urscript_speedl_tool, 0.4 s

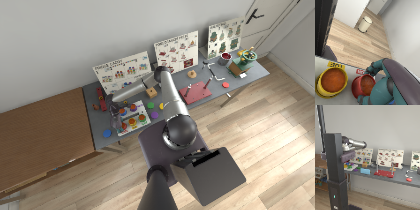R -263 852 230, 0 100 0, 7 0 -100, 46, tips 15 15 124, 24 75 126, 6 76 126, -10 43 56, -22 41 51. Base. Camera 904, 0 90 43, 100 0 0

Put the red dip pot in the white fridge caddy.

speedl(in_tool([0.000, 0.002, -0.012, 0.00, 0.00, 0.00]), a=5)
rq_move(120)
set_thumb([-0.002, -0.050, 0.006])
set_index([0.001, 0.027, 0.003])
set_middle([0.000, 0.030, 0.006])
set_ring([0.000, 0.000, 0.000])
set_little([0.000, 0.000, 0.000])
set_base([0.000, 0.000, 0.000])
